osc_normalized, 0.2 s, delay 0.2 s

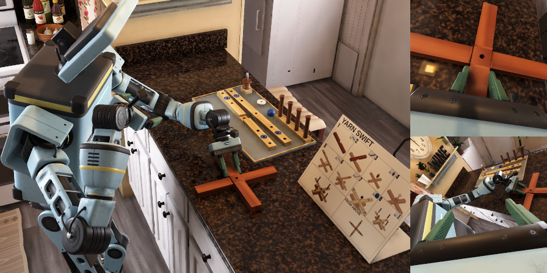R 281 -115 410, 18 90 -40, 86 -35 -39, 110. L 546 94 25, 34 -59 -73, -86 -50 0, 40. Base. Camera 635 -1348 1209, -11 81 -58, 99 14 1

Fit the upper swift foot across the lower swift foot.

[0.000, 0.000, 0.000, 0.000, 0.000, 0.000, -1.00, 0.001, 0.003, -0.007, 0.000, 0.000, 0.000, 0.46, 0.000, 0.000, 0.000]
